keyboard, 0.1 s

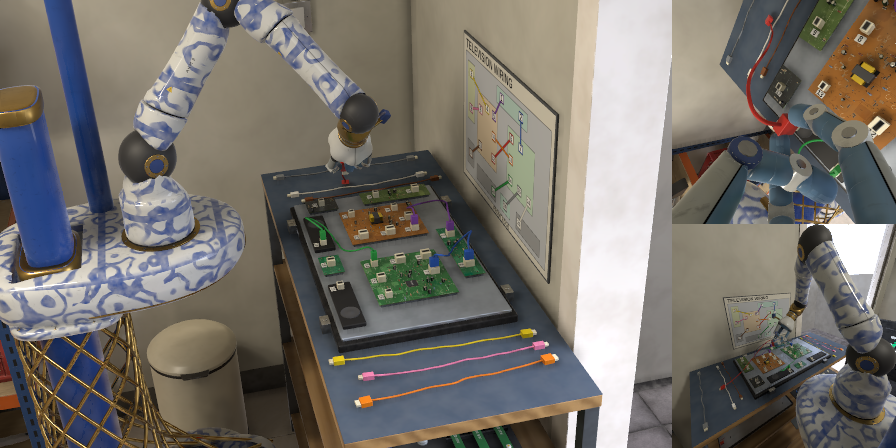R -36 854 1795, -14 72 68, 14 70 -70, 23, tips 0 29 102, 15 4 150, -14 4 149. Base. Camera 1053, -3 49 87, 100 6 0

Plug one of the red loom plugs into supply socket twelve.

> f18 s11 i1 x15
